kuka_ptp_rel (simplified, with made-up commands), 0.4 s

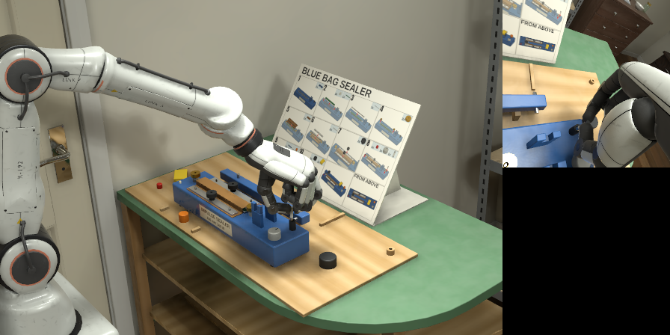R joints 8 3 118 -45 35 47, 608 -127 107, 1 -1 -100, 79 -61 2, 0, tips 24 56 154, 26 79 156, 9 64 89, -14 61 79, -31 60 72. Torso joints 457. Base. Camera -321 -1293 960, 52 73 -44, 80 -60 -5

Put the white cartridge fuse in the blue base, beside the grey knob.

PTP_REL {A1 -0.01, A2 0.11, A3 0.16, A4 -0.21, A5 -0.25, A6 0.39}
SET_thumb({thumb_x 1.5, thumb_y 1.3, thumb_z -0.5})
SET_index({index_x -0.4, index_y 0.3, index_z 1.4})
